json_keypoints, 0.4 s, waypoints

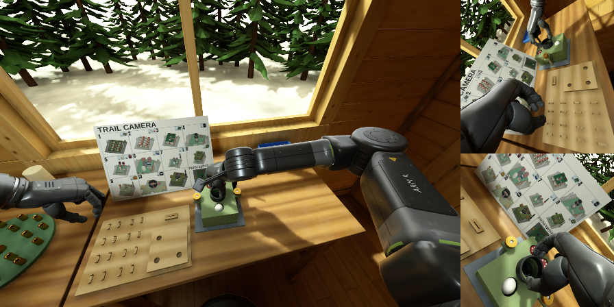R 439 -50 106, 0 0 -100, 93 36 0, 44, tips 14 17 124, 24 76 125, 7 76 125, -10 41 66, -21 39 59. L 377 290 172, 0 0 -100, -51 86 0, 13, tips 15 -33 125, 24 -61 126, 7 -61 126, -10 -41 66, -22 -39 59. Base. Camera 94 -17 562, 74 -17 -65, -22 -98 1
{"right": {"points": [439.6, -50.2, 226.2, 409.5, -62.1, 106.3, 469.3, -38.9, 106.1], "thumb": [14.4, 16.9, 123.9], "index": [23.6, 76.2, 125.4], "middle": [7.0, 75.9, 125.2], "ring": [-9.8, 40.5, 66.5], "little": [-20.9, 38.8, 59.4]}, "left": {"points": [376.9, 289.6, 292.4, 368.8, 304.3, 172.5, 385.4, 276.0, 172.4], "thumb": [15.0, -32.9, 124.7], "index": [24.2, -60.8, 125.7], "middle": [6.6, -60.7, 125.7], "ring": [-10.0, -40.5, 66.2], "little": [-21.7, -39.4, 59.2]}, "base": [0.0, 0.0, 0.000]}

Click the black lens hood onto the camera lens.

{"right": {"points": [437.9, -51.3, 207.9, 414.9, -60.5, 88.0, 460.1, -43.1, 87.8], "thumb": [15.3, 22.1, 124.2], "index": [23.6, 73.3, 124.9], "middle": [6.5, 72.9, 124.7], "ring": [-9.8, 40.5, 65.0], "little": [-21.0, 38.7, 58.7]}, "left": {"points": [376.6, 289.3, 292.7, 368.6, 303.7, 172.8, 384.9, 276.0, 172.7], "thumb": [15.1, -33.0, 124.7], "ring": [-10.1, -40.6, 65.6], "little": [-21.5, -39.4, 59.2]}}
